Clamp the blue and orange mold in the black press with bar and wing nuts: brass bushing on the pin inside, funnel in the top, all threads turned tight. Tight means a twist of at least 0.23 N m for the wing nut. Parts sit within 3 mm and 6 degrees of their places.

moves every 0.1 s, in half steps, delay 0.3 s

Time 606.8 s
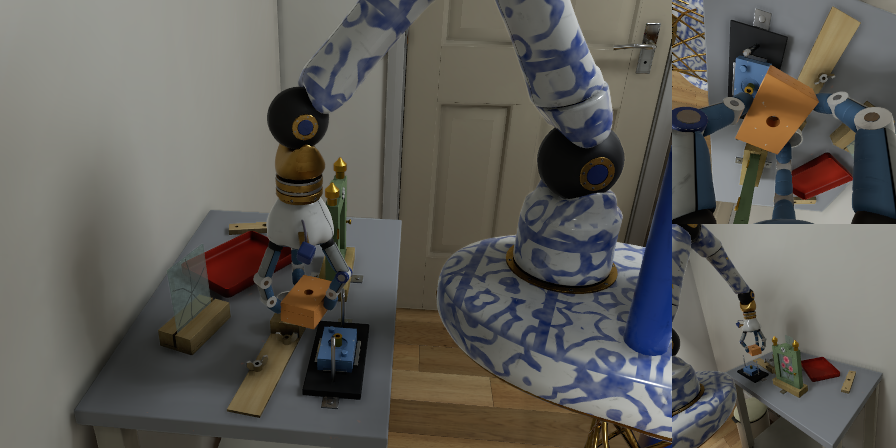C527 R489620433499600501405499533063t500458647i534518646m467519646e547502450

R510532502501494498500
R504514502
R500504500500500500500
R500498500
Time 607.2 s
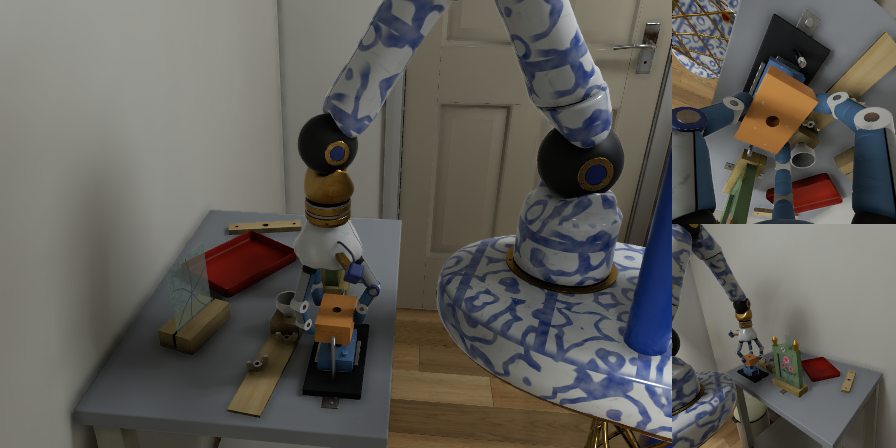C527 R497629434500600500401500514063t500458647i533518646m466518646e546502450

hold
Ri492491497m508491498
hold
R500500500
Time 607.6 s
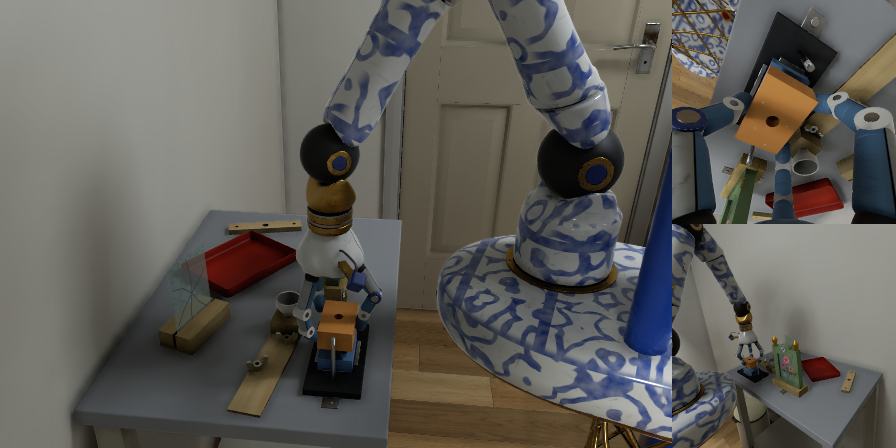C527 R497631434500600501401500513063t500458647i533518646m466518646e544503450

R499506502499500497500
R497510503500498496500
R497510503
R499510502501500498500
R502510501
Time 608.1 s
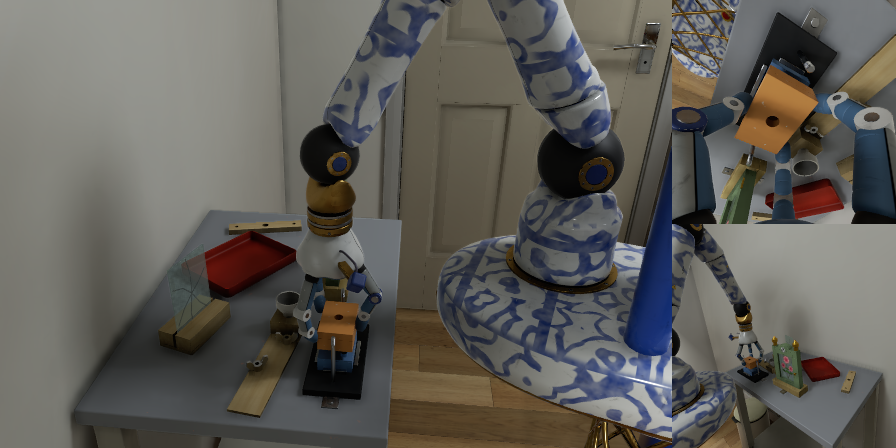C527 R497631434500600500401500513063t500458647i533518646m466518647e543504450

R500510500
R500498500i494491498
hold
hold
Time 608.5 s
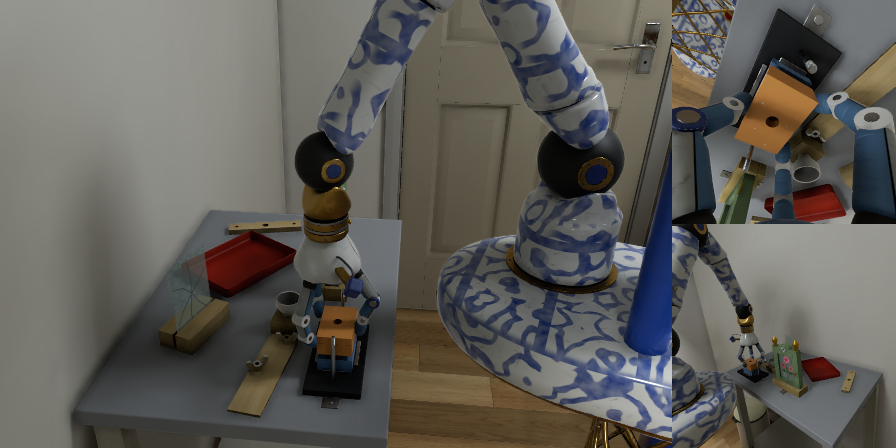C527 R497634435502600501401502513063t500458647i533518646m466518647e541505450

hold
hold
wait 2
R500496500
hold
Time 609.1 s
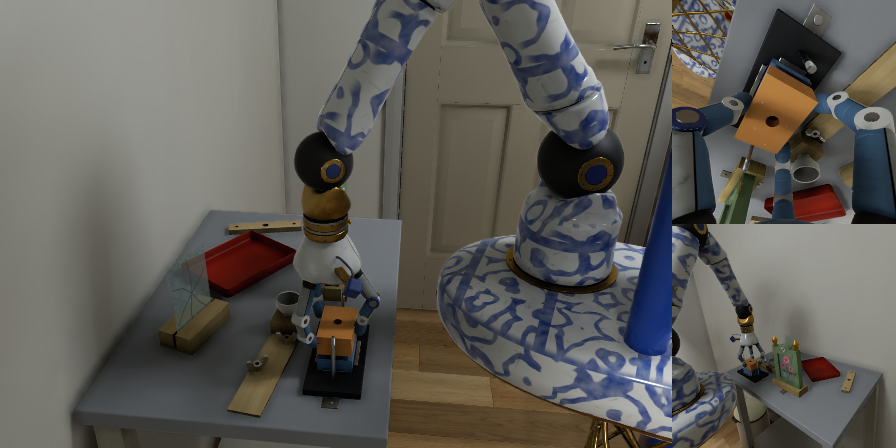C527 R497634435502600501401502513063t500458647i533518646m466518647e541505450

R500496500
Ri488494497m513494497
R500502500
R500508500
R500510500
R500510500m510491497
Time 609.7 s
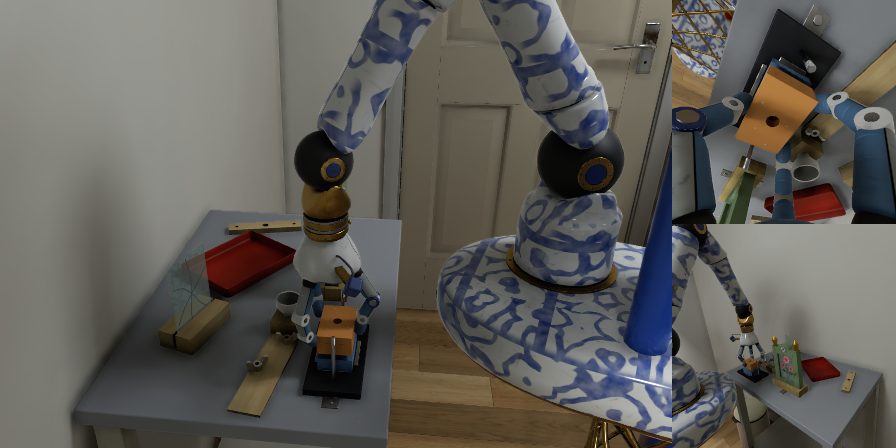C527 R497633435502600501401502513062t500458646i533519646m467519647e541505450

R500506500
R500504500
R500498500
hold
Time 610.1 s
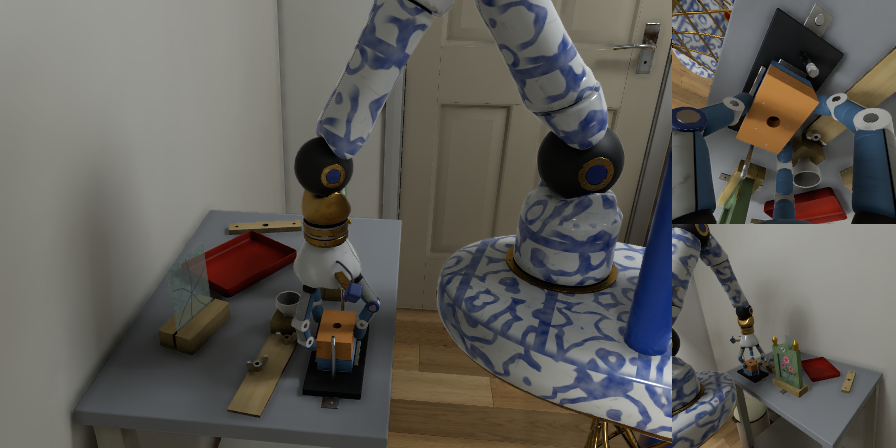C527 R497635435502600501401502513061t500459646i532519646m468519646e540506450

Ri491492497m510490496
hold
hold
hold
hold
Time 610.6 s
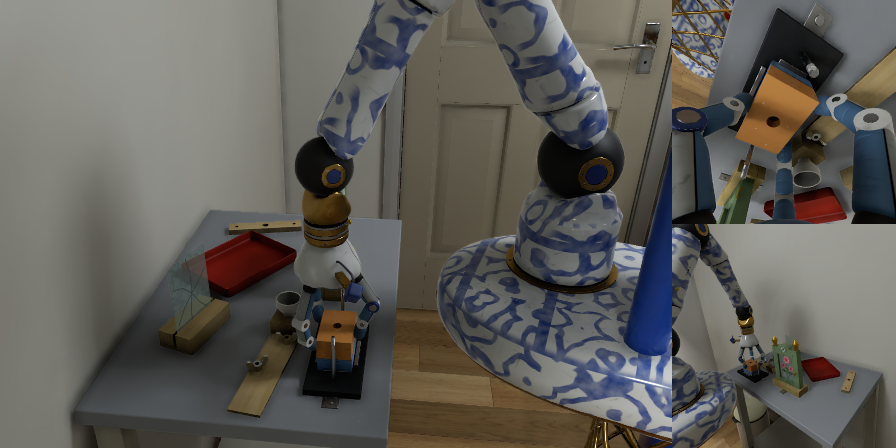C527 R497635435502600501401502513061t500459646i531519646m468519646e540506450

R500500500t500511498i493493498m508491497
Rt500505499i497497499m504496499
Rt500499500i500501500m500501500
Ri501501500m499501500
Rt500499500i501501500m499501500
Rt500498500i502501500m498501500
Rt500496500i504501500m497501500
Rt500496500i506503500m494503500
Rt500498500m495502500
Rt500501500i504502501
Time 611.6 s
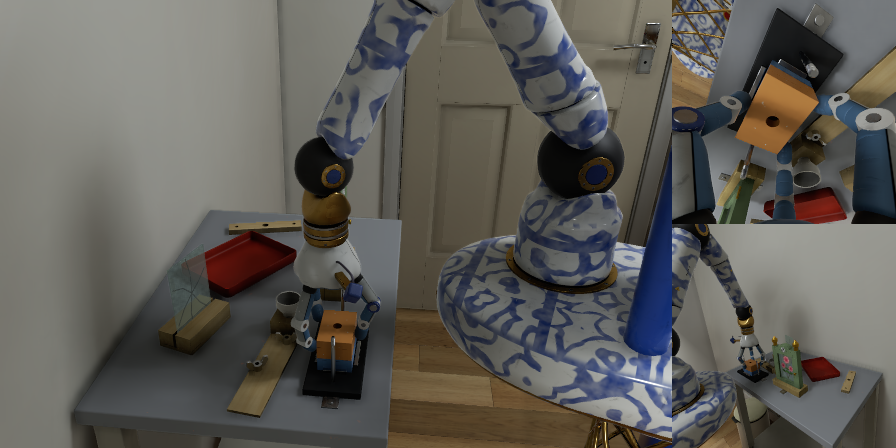C527 R497635435502600501401502513067t500455647i533520646m465521646e540506450

hold
Rt500501500
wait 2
R500482500
R499464502t500503500i498498500m502499500
